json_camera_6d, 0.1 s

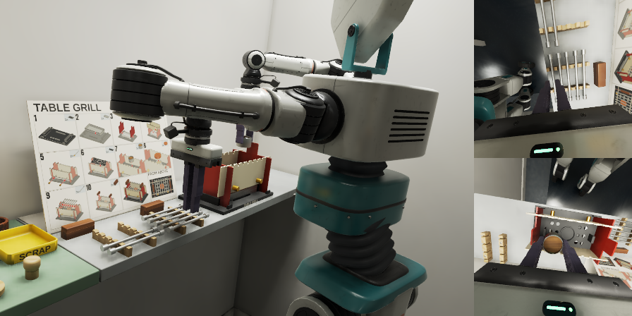R 25 -64 1253, -11 97 22, -56 12 -82, 48. L -117 123 951, -11 97 21, -82 -21 53, 14. Base. Camera 397, 12 -97 -21
{"right": {"position": [0.025, -0.064, 1.253], "rotation": [0.824, 0.209, -0.527, -0.556, 0.120, -0.822], "gripper": 0.048}, "left": {"position": [-0.117, 0.123, 0.951], "rotation": [-0.560, 0.112, -0.821, -0.821, -0.211, 0.531], "gripper": 0.014}, "base": [0.000, 0.000, 0.000]}

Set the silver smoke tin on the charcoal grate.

{"right": {"position": [0.003, -0.021, 1.233], "rotation": [0.824, 0.213, -0.525, -0.555, 0.113, -0.824], "gripper": 0.038}, "left": {"position": [-0.117, 0.123, 0.951], "rotation": [-0.560, 0.112, -0.821, -0.821, -0.210, 0.531], "gripper": 0.014}, "base": [0.000, 0.000, -0.001]}
